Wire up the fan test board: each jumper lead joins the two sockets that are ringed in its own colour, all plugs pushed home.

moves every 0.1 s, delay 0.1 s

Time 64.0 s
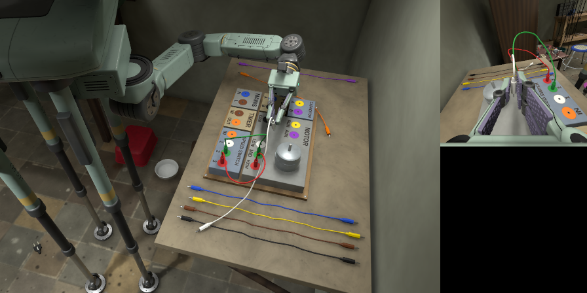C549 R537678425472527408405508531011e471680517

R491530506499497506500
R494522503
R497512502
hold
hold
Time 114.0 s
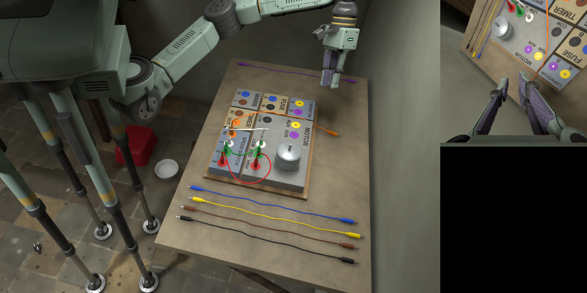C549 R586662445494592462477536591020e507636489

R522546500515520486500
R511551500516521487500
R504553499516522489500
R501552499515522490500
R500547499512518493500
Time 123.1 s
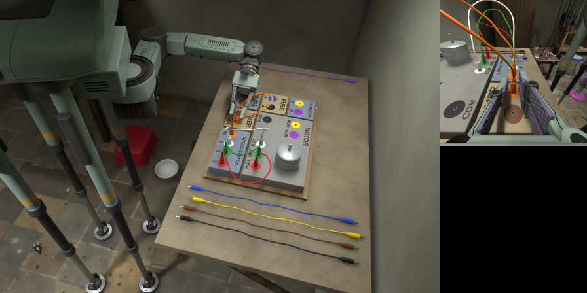C549 R515696451474530408404497527020e442678522

R504487511
R503475511504499504500
R502464507511497509500
R500455500517495513500
R497453493522493516500
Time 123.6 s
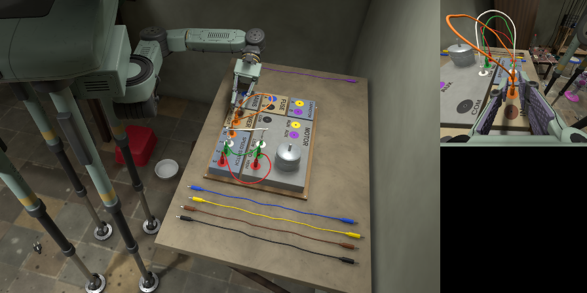C549 R517683455474538411404486523020e444666523

R494453485524492517500e502423493
R490455476524491516500e501421485
R486463465523490514500e501442485
R483474456522490512500e508471490
R479484450522489511500e517486494
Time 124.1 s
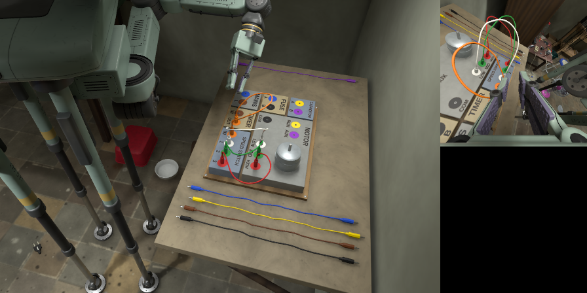C549 R512662445472564428410457497020e445635518

R478492446521488509500e526490494
R477497445520487507500e534490491
R478499446519487506500e541486486
R477499445518486505500e548483479
R476499442518486505500e554478471
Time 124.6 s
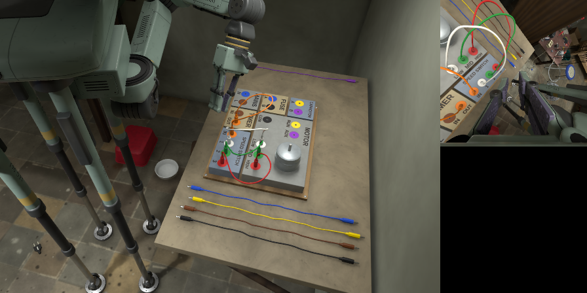C549 R501657416474584453422453459020e460626513

R476501442516486504500e558479463
R477503442513487503500e559482455
R478513446511488503500e558489452
R480526451510489502500e557497448
R485539462512488501500e552504449
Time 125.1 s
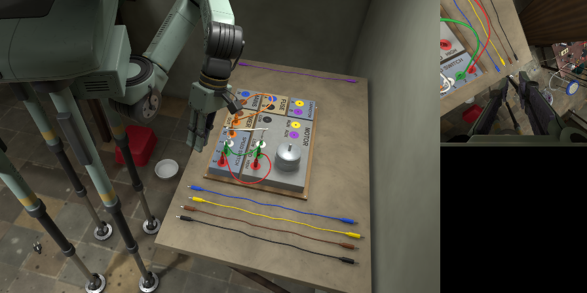C549 R488659385477594474439465429020e491615490

R490550475515486501500e547511450
R495555487516484500500e539515455
R499556494517483498500e534518457
R500554497515484498500e532527461
R501547499511488498500e530537470
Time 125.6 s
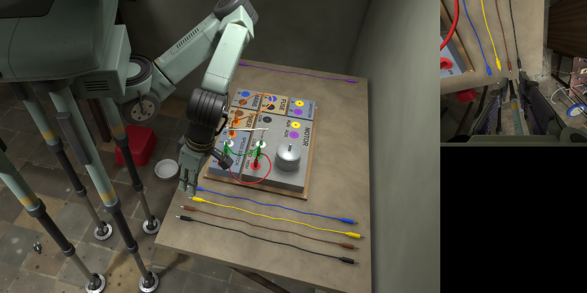C549 R482685373482598496461489409020e514620463

R501538500506493498500e524540480
R500527500502497499500e514528491
R499515500e505512497
R500505500e501503500
hold
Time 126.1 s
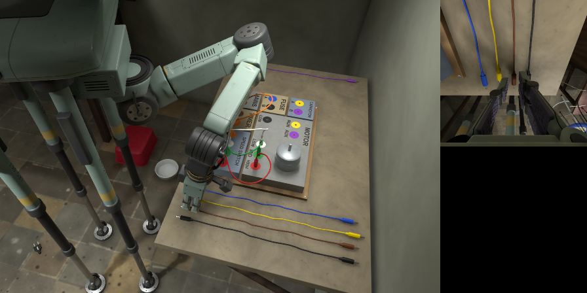C549 R482703373483598505472500404020e525635454

hold
R500506500
R500512499500499500500
R500513499
R501511500
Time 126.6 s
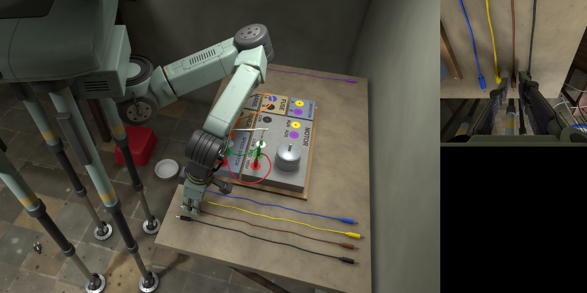C549 R482707372483598505473500404020e525637453

R500508500
R500505500500500500480
hold
R500502501500500500500
R500502501
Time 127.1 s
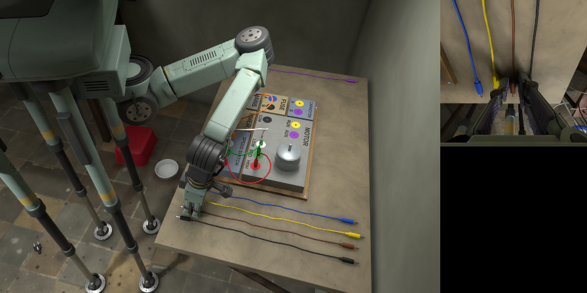C549 R482709372483599504473500404017e525637453

hold
hold
R500500501
R501491501
R502479500499501500500
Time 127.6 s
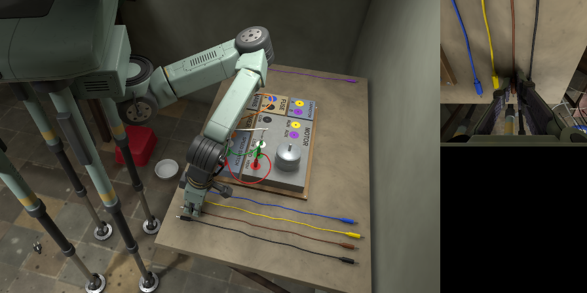C549 R482709372483598505473500404011e525637453

R506465499494505501500
R512455498490509501500
R523452496487511502500e494510526
R532452493487512501500e498516521
R539454491486512501500
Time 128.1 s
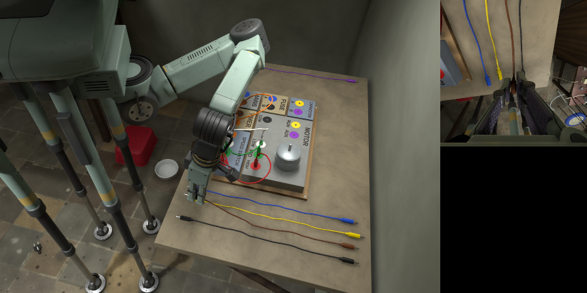C549 R490688371482598491461484409011e522639465

R541457490486512500500
R543457490486512499500
R542457490487511499500
R543456489487510498500
R542458489487509498500
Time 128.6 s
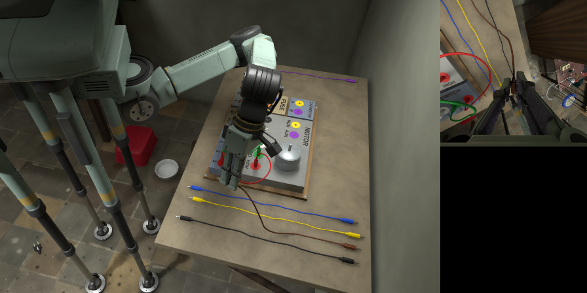C549 R510666366478594473444465425011e523644466

R542458489487509498500
R542458490487509497500
R542457490487508496500
R543456489487508496500
R542458489488508496500
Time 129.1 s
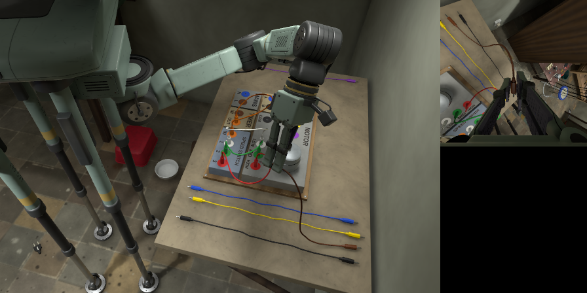C549 R533642361475586455431452446011e525642458

R542458491488508496500
R543457496487508496500
R542458504487508495500
R540462516488507495500
R536466529488507495500
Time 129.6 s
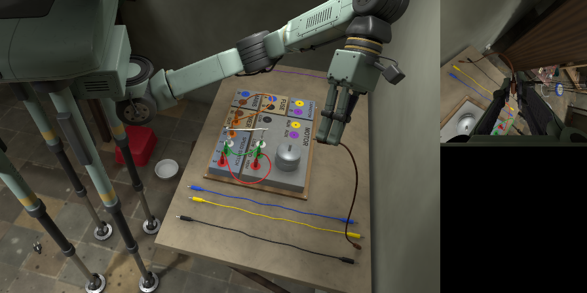C549 R558617359472574439420447472011e525631441

R530473543488507494500
R523481553488507494500
R515490558488507494500e495496527
R510495561489507494500e491498537
R507498560490506494500e489496539
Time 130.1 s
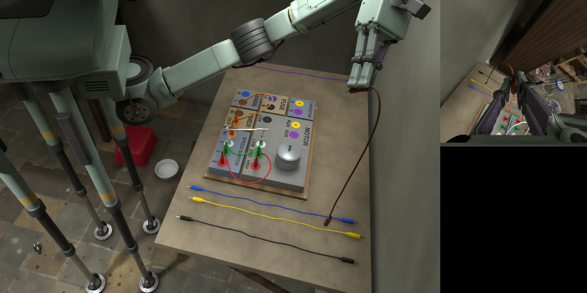C549 R570606382470563429413451493011e522626446

R505499558490505495500e485492537
R502503558490504495500e484495538
R498508559490504495500e482500541
R491516557490504495500e478511553
R483525552491503494500e474524562
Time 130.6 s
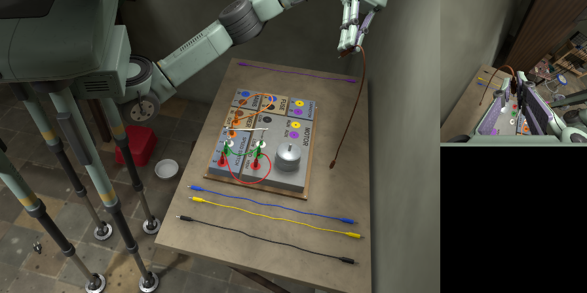C549 R572608415470552420408461509011e514624468

R475535543491503494500e467534566
R468540534491503495500e461537562
R464543528492502495500e459539555
R463545525492502494500e458544547
R463546523493502494500
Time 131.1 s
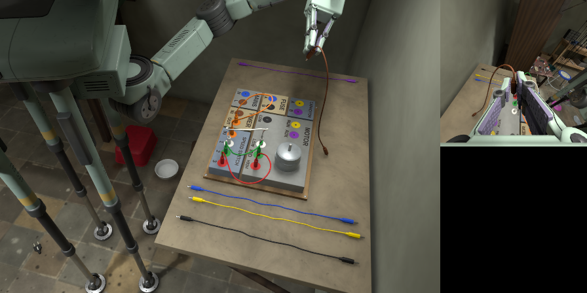C549 R558626437471541413406473519011e495641502

R464545522494501494500
R463545522495501493500
R463546523495501493500
R464547523495501494500e458545513
R465547522494502495500e457543508
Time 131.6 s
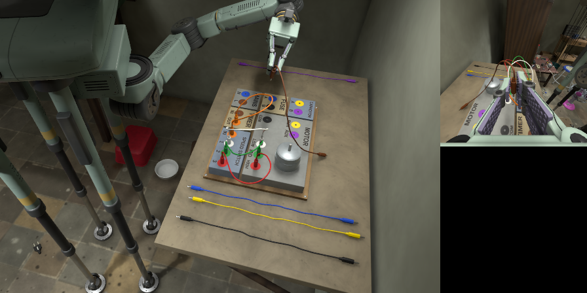C549 R538651449475533409403488522011e472667518

R468549520494502495500
R471552519494503495500
R479550514496503497500
R485546510497502498500e481531492
R490535506
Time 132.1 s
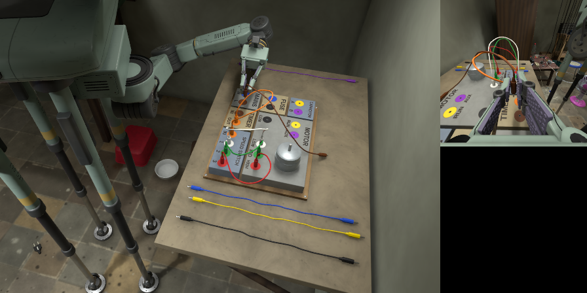C549 R522678460475523406403499526011e451692518

R493526504
R497515502
hold
hold
hold
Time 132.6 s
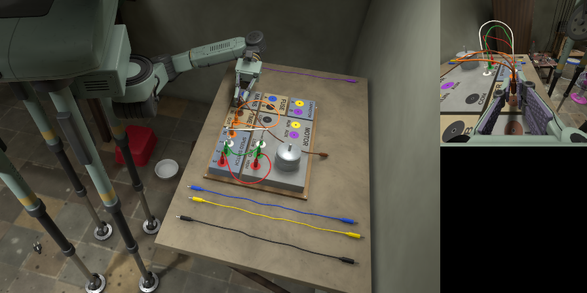C549 R518689462474523406404500527011e447699516

hold
hold
R500504500
R500508500
R500508500
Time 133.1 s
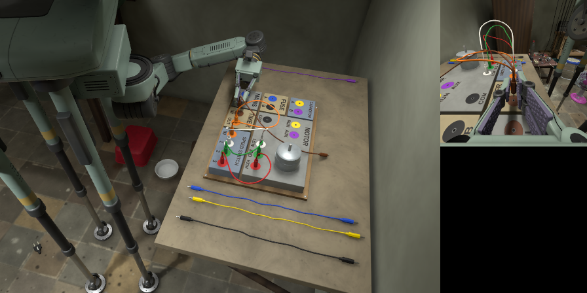C549 R518690462474523406404500527011e447699516

R500506500
R500505500
R500505501
R500506501499500500500
R501507501
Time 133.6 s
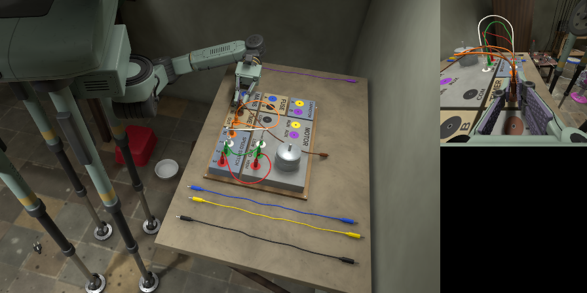C549 R518693462474523406404500527011e447701515

R501509501
R501510501
R501511500
R501512500
hold
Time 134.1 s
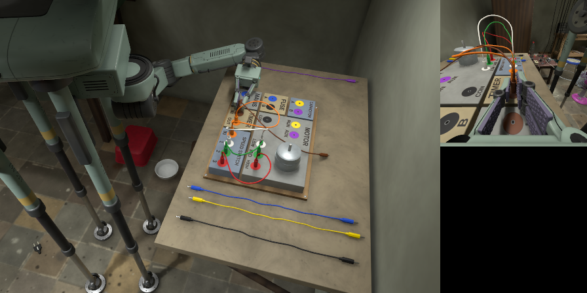C549 R518696462474520406404501527011e447704514

hold
R501504499503500500500
R501501499
hold
hold
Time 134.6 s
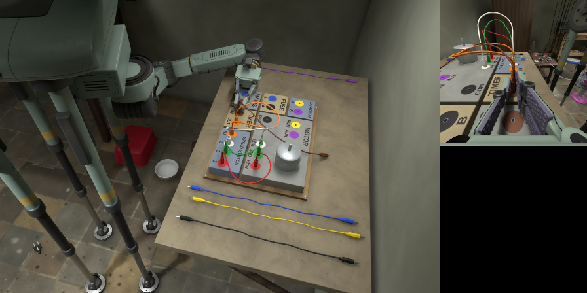C549 R518696462474521406404500527010e447703514

R501500500
R501499500500500500510
R501499500500500500509
hold
hold
